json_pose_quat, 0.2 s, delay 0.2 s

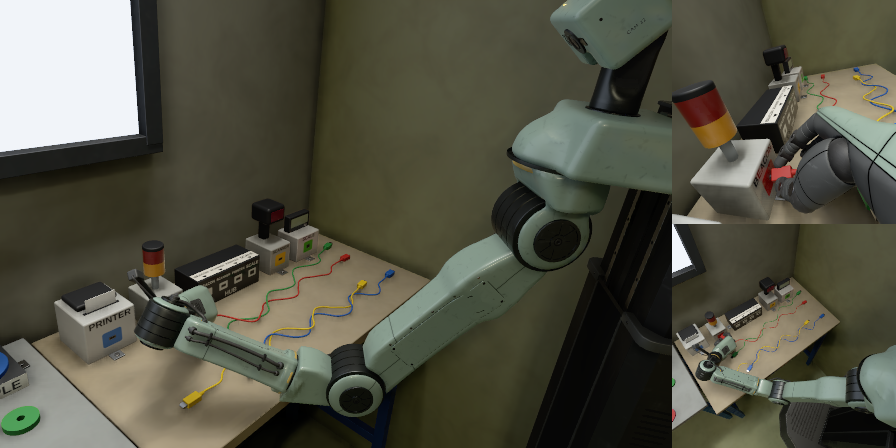R 733 -68 50, 64 -40 -65, -51 -86 2, 0, tips 14 47 146, 27 75 151, 8 54 75, -14 52 68. Base. Camera 283 722 666, 14 -91 -40, -98 -19 10
{"arm": {"position": [0.733, -0.068, 0.050], "rotation": [0.119, 0.877, -0.239, 0.399], "gripper": 0.000, "thumb": [0.014, 0.047, 0.146], "index": [0.027, 0.075, 0.151], "middle": [0.008, 0.054, 0.075], "ring": [-0.014, 0.052, 0.068]}, "base": [0.000, 0.000, 0.000]}

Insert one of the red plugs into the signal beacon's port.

{"arm": {"position": [0.738, -0.070, 0.047], "rotation": [0.113, 0.880, -0.232, 0.399], "thumb": [0.015, 0.045, 0.147], "index": [0.027, 0.074, 0.151]}}
